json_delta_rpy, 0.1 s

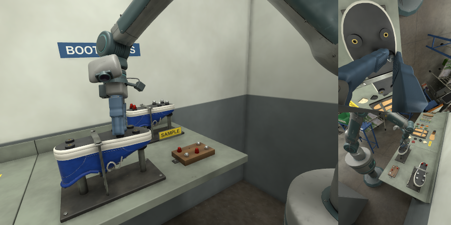R 541 230 190, -25 19 -95, -76 56 32, 15. Camera 88 420 353, 74 -63 -25, -66 -75 -7

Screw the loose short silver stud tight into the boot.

{"arm": {"position": {"x": 0.5, "y": 0.0, "z": 0.1}, "rotation": {"roll": -0.4, "pitch": 0.2, "yaw": -12.5}, "grip": 0.11}}
